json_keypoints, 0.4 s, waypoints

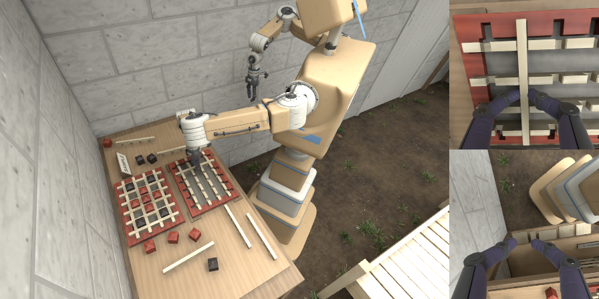R 360 -136 980, 0 0 -100, -76 65 0, 20, tips 0 -19 146, 0 18 147. L 387 348 843, 1 -1 -100, -88 48 -2, 7, tips 0 12 145, 0 -12 146. Base. Camera -111 870 1718, 37 -58 -73, -84 -55 1
{"right": {"points": [360.0, -136.0, 1100.4, 375.3, -149.5, 980.4, 344.5, -123.2, 980.4], "thumb": [0.0, -18.8, 146.1], "index": [0.0, 18.2, 146.5]}, "left": {"points": [386.3, 350.1, 962.6, 375.4, 354.8, 842.4, 399.5, 341.8, 842.8], "thumb": [0.0, 12.3, 145.5], "index": [0.0, -11.7, 146.4]}, "base": [0.0, 0.0, 0.000]}

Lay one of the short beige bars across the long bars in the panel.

{"right": {"points": [359.8, -135.9, 1100.5, 375.3, -149.5, 980.5, 344.2, -122.9, 980.4], "index": [0.0, 18.7, 146.2]}, "left": {"points": [386.1, 350.2, 962.0, 368.9, 358.2, 841.7, 405.5, 338.5, 842.3], "thumb": [0.0, 18.7, 145.6], "index": [0.0, -19.1, 146.4]}}
